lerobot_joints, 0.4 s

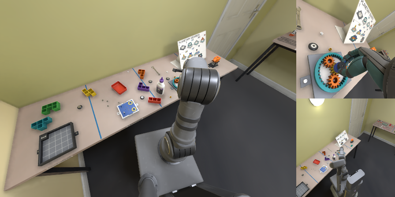R joints 2 14 -29 110 2 21 9, 476 -229 68, 0 1 -100, 78 -63 -1, 19, tips 13 24 104, 21 55 106, 6 55 105. Torso joints 344. Base. Camera 9 142 587, 55 -13 -82, -23 -97 0
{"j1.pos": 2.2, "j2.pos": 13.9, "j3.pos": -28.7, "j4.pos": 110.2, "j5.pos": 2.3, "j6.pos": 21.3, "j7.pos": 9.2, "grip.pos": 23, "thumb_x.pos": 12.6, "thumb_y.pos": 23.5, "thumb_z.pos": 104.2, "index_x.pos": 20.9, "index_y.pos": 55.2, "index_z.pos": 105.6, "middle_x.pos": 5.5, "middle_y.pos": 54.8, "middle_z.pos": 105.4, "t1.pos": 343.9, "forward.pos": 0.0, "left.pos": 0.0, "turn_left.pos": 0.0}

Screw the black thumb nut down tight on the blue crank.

{"j1.pos": -24.4, "j2.pos": 31.9, "j3.pos": -53.2, "j4.pos": 96.8, "j5.pos": -11.8, "j6.pos": 47.3, "j7.pos": 73.3, "grip.pos": 5, "thumb_x.pos": 15.7, "thumb_y.pos": 38.1, "thumb_z.pos": 99.4, "index_x.pos": 18.8, "index_y.pos": 44.6, "index_z.pos": 102.5, "middle_x.pos": 5.0, "middle_y.pos": 47.2, "middle_z.pos": 102.6, "t1.pos": 343.7, "forward.pos": -0.1, "left.pos": 0.1, "turn_left.pos": 0.0}
